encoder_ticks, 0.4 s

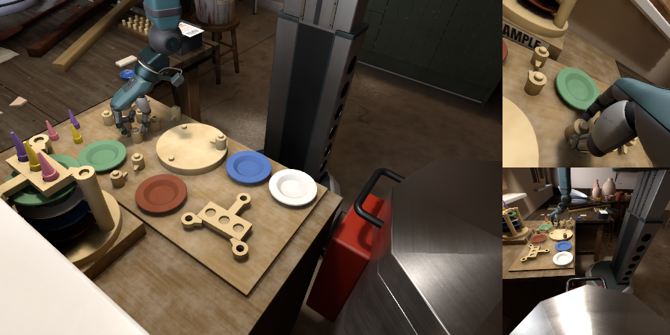R joints 20 83 96 -36 7, 538 -157 766, 3 6 -100, 90 -43 0, 12, tips 15 28 125, 15 66 126, 6 43 74. Torso joints 835. Camera 912 448 1294, -60 -40 -70, -60 80 5
2280,2987,3142,1639,2123,12,15,28,125,15,66,126,6,43,74,835

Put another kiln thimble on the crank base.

2279,2987,3143,1639,2123,0,15,34,124,16,61,125,6,43,71,835
